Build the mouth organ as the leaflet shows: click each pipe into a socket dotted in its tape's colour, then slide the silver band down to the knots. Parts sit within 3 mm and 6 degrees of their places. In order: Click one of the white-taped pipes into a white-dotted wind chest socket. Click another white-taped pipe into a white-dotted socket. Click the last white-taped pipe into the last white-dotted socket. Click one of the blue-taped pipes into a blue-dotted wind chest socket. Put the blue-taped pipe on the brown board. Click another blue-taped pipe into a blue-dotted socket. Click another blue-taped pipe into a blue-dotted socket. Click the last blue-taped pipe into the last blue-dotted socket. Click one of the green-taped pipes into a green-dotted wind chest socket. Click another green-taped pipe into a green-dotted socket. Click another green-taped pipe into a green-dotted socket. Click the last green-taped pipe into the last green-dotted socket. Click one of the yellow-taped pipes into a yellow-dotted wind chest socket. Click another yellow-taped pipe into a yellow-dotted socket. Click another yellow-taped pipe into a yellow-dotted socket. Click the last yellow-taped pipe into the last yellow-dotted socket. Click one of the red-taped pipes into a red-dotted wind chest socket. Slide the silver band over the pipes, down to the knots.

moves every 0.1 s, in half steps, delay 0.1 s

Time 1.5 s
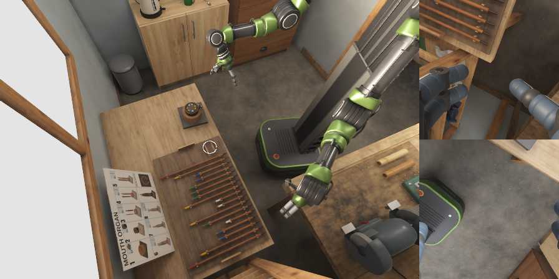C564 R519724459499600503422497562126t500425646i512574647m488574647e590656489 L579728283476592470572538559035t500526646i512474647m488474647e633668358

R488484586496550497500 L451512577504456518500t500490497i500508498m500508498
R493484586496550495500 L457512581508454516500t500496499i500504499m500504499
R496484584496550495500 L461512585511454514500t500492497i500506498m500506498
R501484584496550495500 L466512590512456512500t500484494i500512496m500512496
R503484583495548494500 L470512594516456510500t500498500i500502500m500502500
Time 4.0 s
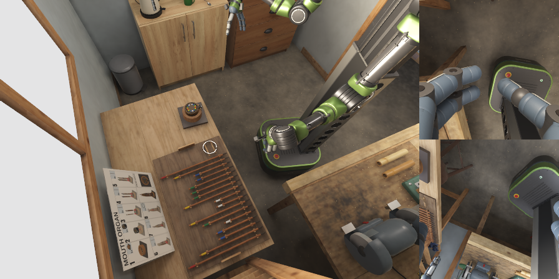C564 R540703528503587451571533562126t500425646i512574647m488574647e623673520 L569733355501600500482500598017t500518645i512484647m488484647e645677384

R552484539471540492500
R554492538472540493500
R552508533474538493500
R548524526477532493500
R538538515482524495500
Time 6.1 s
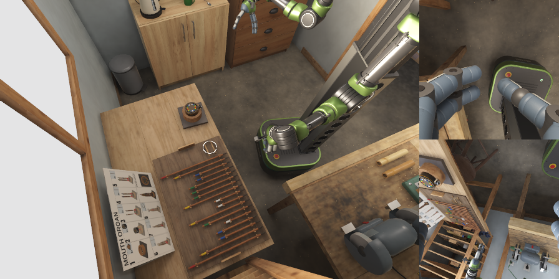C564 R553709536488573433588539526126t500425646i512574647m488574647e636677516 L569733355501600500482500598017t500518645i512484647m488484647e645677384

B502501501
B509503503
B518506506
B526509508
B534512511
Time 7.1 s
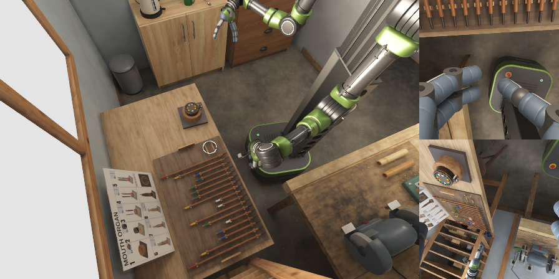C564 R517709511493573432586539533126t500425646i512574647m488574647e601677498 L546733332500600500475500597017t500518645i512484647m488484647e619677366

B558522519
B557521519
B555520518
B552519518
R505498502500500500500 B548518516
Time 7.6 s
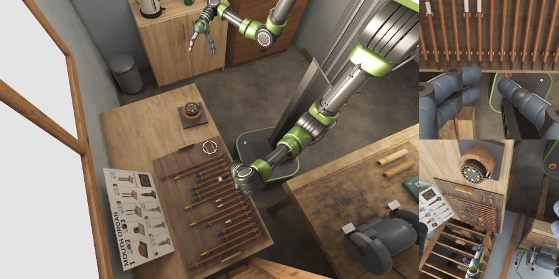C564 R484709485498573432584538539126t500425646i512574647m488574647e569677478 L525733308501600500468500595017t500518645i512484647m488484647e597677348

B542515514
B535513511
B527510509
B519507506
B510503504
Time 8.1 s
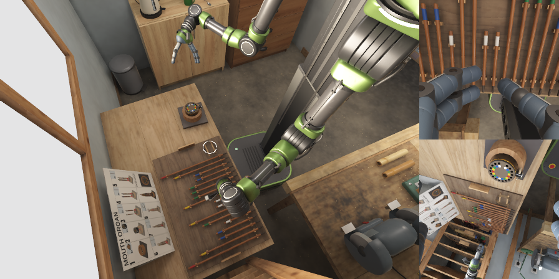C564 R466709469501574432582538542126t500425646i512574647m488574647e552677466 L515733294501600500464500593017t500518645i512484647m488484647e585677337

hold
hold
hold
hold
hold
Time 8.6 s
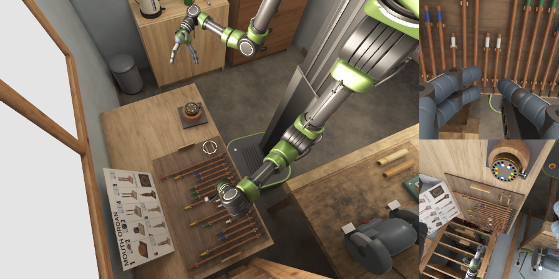C564 R466709470500573432582539542126t500425646i512574647m488574647e551677465 L515732294500600500464500593017t500518645i512484647m488484647e584677337

L498502496
hold
hold
hold
hold
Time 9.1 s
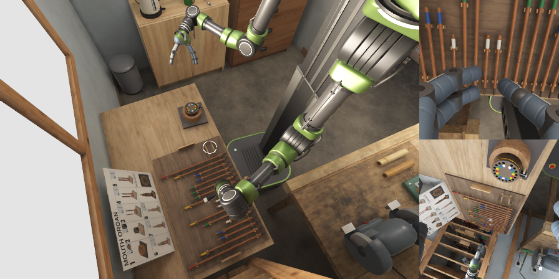C564 R466709469501573432582538542126t500425646i512574647m488574647e551677465 L515733294501600500464500593017t500518645i512484647m488484647e584677337

hold
hold
hold
R502502499 L502502499
R503510501e500512500 L503512501e500512500
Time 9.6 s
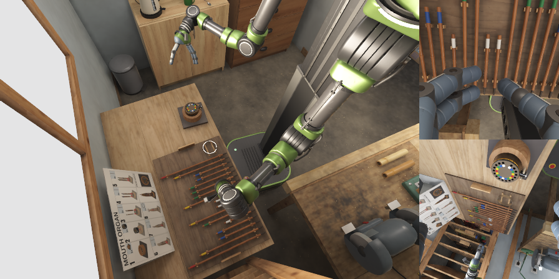C564 R465709469501573432582538542126t500425646i512574647m488574647e551677465 L515733294501600500464500593017t500518645i512484647m488484647e584677337

R503526501e500528500 L503526501e500528500
R503542501e500544500 L503542501e500544500
R503556501e500552500 L503556501e499552498
R502564499e500554500 L502564499e499554498
R502562499e500554500 L502562499e499554498
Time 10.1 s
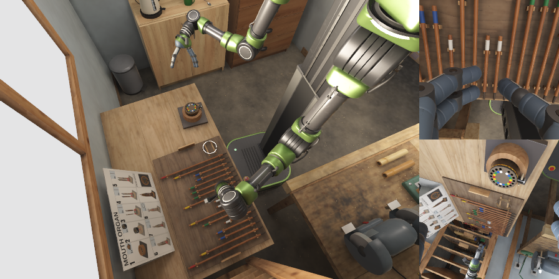C564 R466717469500573432582538542126t500425646i512574647m488574647e551682465 L515740294501600500464500593017t500518645i512484647m488484647e584683337

R502558499e500554500 L502558499e499554498
R503554501e500554500 L502554499e500554500
R503552501e500554500 L503554501e500554500
R503552501e500554500 L503552501e500554500
R502552499e500554500 L503552501e499554498
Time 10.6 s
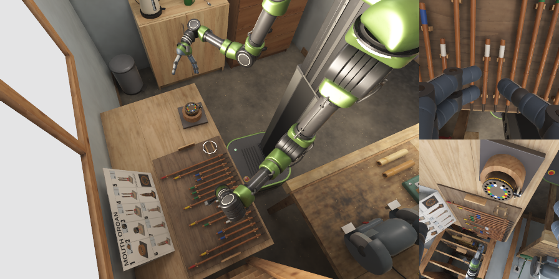C564 R466730469500573432582538542126t500425646i512574647m488574647e551696465 L515753294501600500464500593017t500518645i512484647m488484647e584696337

R502552499e500554500 L502552499e499554498
R502552499e500554500 L502552499e499554498
R503552501e500554500 L502552499e499554498
R503552501e498554501 L500552500e499554498
R503544501e498554501 L501544502e499554498
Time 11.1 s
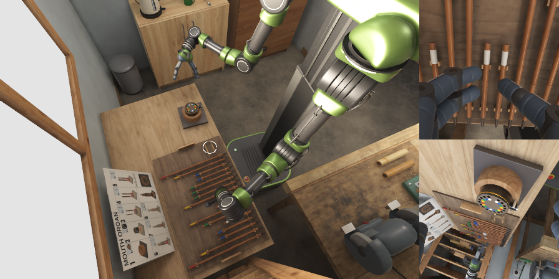C564 R466740469501573432582538542126t500425646i512574647m488574647e551704465 L515763294501600500464500593017t500518645i512484647m488484647e584705337

R502530499e498544501 L501530502e499544498
hold
hold
hold
R503500501
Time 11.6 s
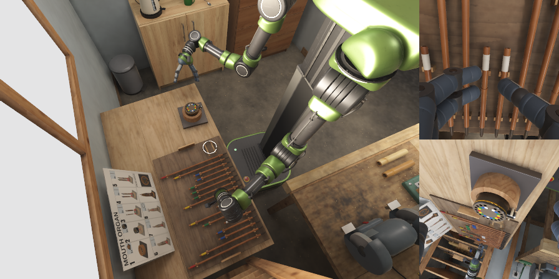C564 R466744469501573432582538542126t500425646i512574647m488574647e551712465 L515768294500600500464500593017t500518645i512484647m488484647e584712337

hold
L502500499
Lt500497500i500503500m500503500
L501502497t500495499i500504499m500504499
L501506497t500499500i500502500m500502500
L498512496t500495498i500505498m500505498
L498516496500498500500t500501500i500500501m500500501
L496520495t500501501
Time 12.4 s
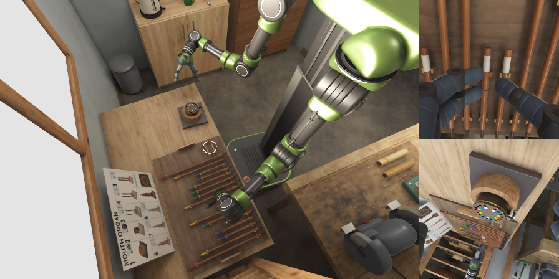C564 R466745469501573432582538542126t500425646i512574647m488574647e551712465 L514769294501600500464500593009t500513644i512488646m488488646e583712336

L495522494499496503500i500498501m500498501
L495522494
L497518493
L497514495500498500500
L498510496
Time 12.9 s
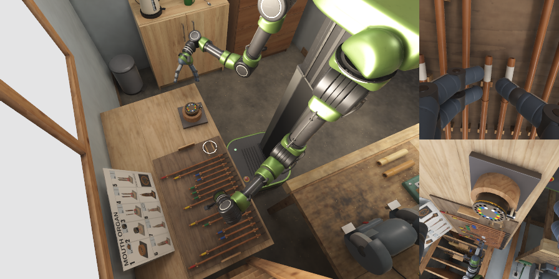C564 R466745469501573432582538542126t500425646i512574647m488574647e551712465 L513773292500600500462500593012t500515646i512486647m488486647e583712335

L499506498
L500504500
hold
hold
hold
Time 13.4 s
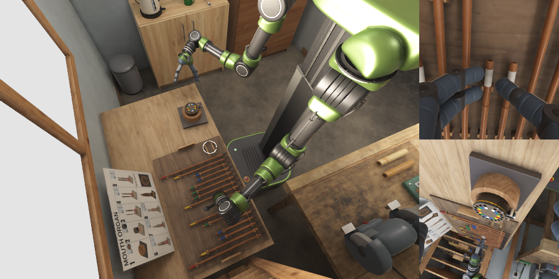C564 R466745469501573432582538542126t500425646i512574647m488574647e551712465 L513775292500600500462500592012t500515646i512486647m488486647e582712335

L500508500
L500518500
L500522500
L502522499
L503520501
L503518501
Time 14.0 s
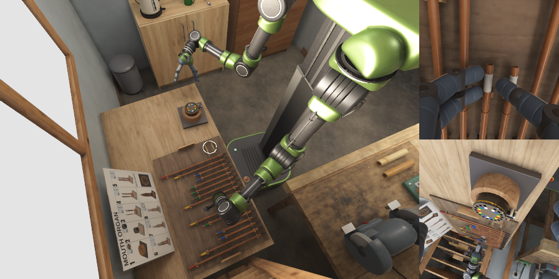C564 R466745469501573432582538542126t500425646i512574647m488574647e551712465 L512778292500600500462500592012t500515646i512486647m488486647e582712334

L503514501
L502510499
L502506499
hold
hold
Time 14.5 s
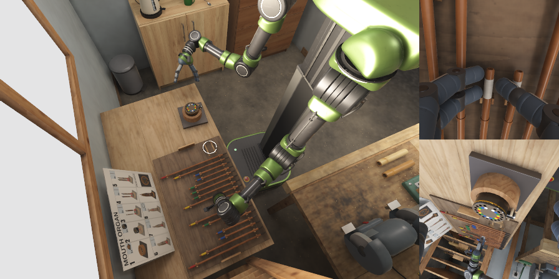C564 R466745469501573432582538542126t500425646i512574647m488574647e551712465 L513781292500600500462500592012t500515646i512486647m488486647e581712334

L503502501t500496500i500504500m500504500
L503504501t500495500i500505500m500505500
Lt500495500i500505500m500505500
L500500500t500499500i500501500m500501500
L500492500t500494497i500504498m500504498
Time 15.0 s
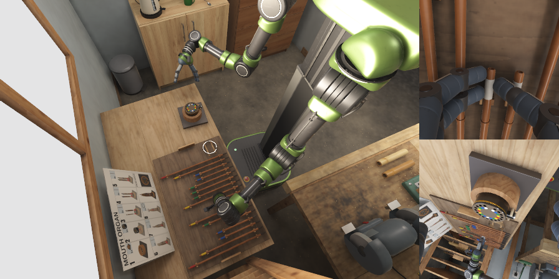C564 R466745469501573432582538542126t500425646i512574647m488574647e551712465 L513781292500600500462500592006t500512646i512489647m488489647e581712334

L502482499t500488494i500509496m500509496
L502468499t500485492i500512494m500512494
L503460501
L503468501t500487494i500512495m500512495
L503480501
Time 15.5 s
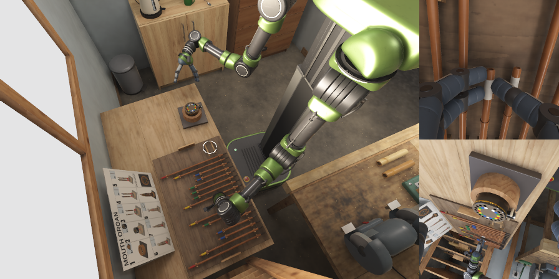C564 R466745469501573432582538542126t500425646i512574647m488574647e551712465 L513777292500600500461500592004t500510644i512490646m488490646e582712335

hold
hold
hold
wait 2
R501498497 L498480505500504509500
R498498496 L495460512501506515500
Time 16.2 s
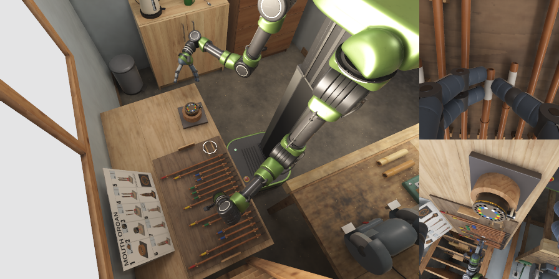C564 R466745469501573432582538542126t500425646i512574647m488574647e551712465 L513775292500600500462500592004t500510644i512490646m488490646e582712335

R497498493 L484434532501510526500
R494500492 L474418552502514532500
R493500490500498500500 L463410576502516537500
R490500489 L459412589501516539500
R490498489 L455418600503516538500
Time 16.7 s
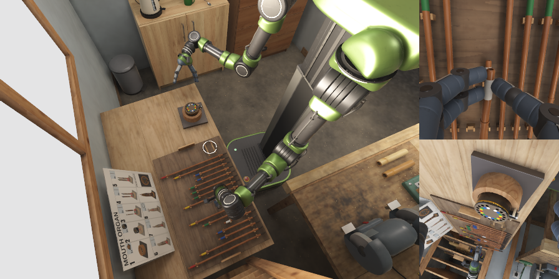C564 R464745468501573432582538542126t500425646i512574647m488574647e550712465 L507761301481598502470493595004t500510644i512490646m488490646e589713342

R491498491 L456424606503516538500
R494498492 L457428612502516537500
R497498493 L458434616502514537500
L460436619502514537500
L463440620505514538500
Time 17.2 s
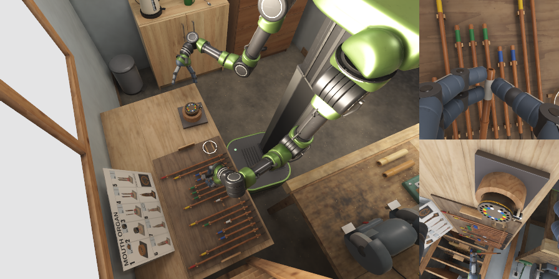C564 R463745466501573432582538543126t500425646i512574647m488574647e549712465 L498746323457590506483486598004t500510644i512490646m488490646e597714349

L464444622505516538500
L466448623503516538500
L467452625503516538500
L469454628503514538500
L472458629503514538500
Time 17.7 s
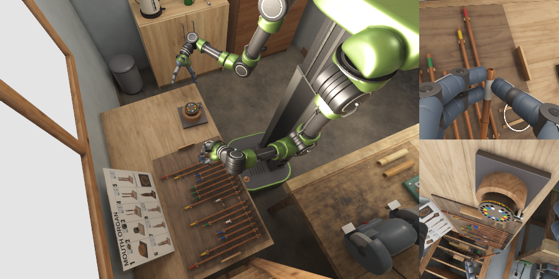C564 R462745466501573432582538543126t500425646i512574647m488574647e549712465 L490735348436576513498481598004t500510644i512490646m488490646e606713352

L472460629503516538500
L474464630503516538500
L474466630503516538500
L474472630503516538500
L475476632501516539500
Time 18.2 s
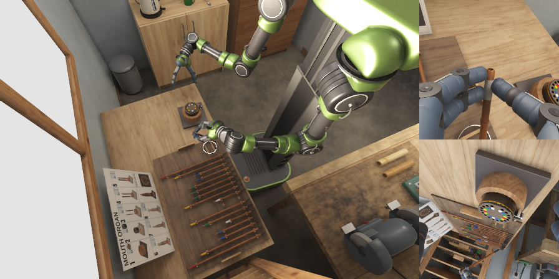C564 R462745466501573432582538543126t500425646i512574647m488574647e549712465 L483727375421557521513481597004t500510644i512490646m488490646e611713349

L477480631502518541500
L478484633502518541500
L477488631502518541500
L476492629502518541500t500488495i500513494m500513494
L475498628502518541500
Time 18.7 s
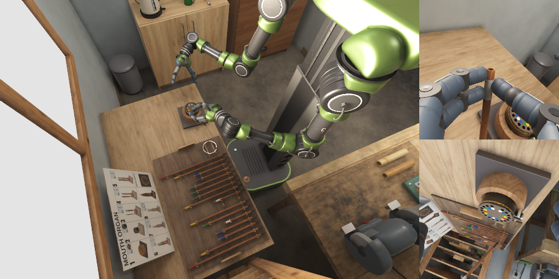C564 R462745466501573432582538543126t500425646i512574647m488574647e549712465 L478722402411533532528486595004t500510644i512490646m488490646e605714346

L475502623502516541500
L475506619501516539500
L476508610502516537500
L477510595502514532500
L481510580502512528500
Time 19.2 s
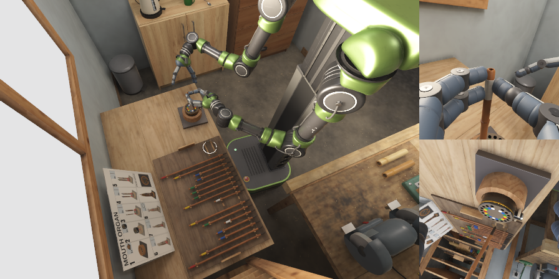C564 R462745466501573432582538543126t500425646i512574647m488574647e549712465 L473722427410508542542494591004t500511645i512490646m488490646e593714351

L485508561502508521500
L491504545502506517500
L495502527
hold
L499498503499502503500
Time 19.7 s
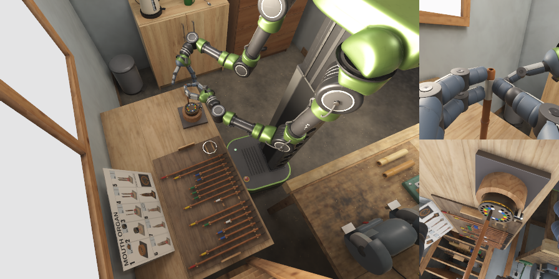C564 R462745466501573432582538543126t500425646i512574647m488574647e549712465 L470724438412495546546498589004t500511645i512490646m488490646e586713355

L502498499
hold
hold
L504500498
L503502496
L503506496
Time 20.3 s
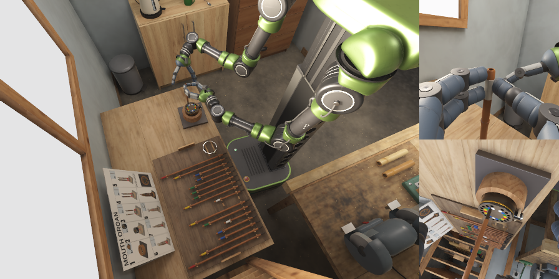C564 R462745466501573432582538543126t500425646i512574647m488574647e549712465 L470724438412495547547499588004t500511645i512490646m488490646e586713355

L501508497
L502508499
L502508499
hold
L504504498
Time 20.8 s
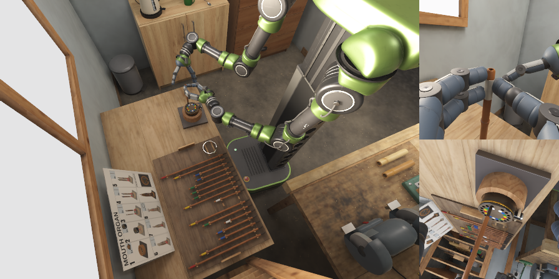C564 R462745466501573432582538543126t500425646i512574647m488574647e549712465 L470725438412495547547499588004t500511645i512490646m488490646e585713355

hold
hold
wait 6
L501506497499500498500
L501514497
L500522500
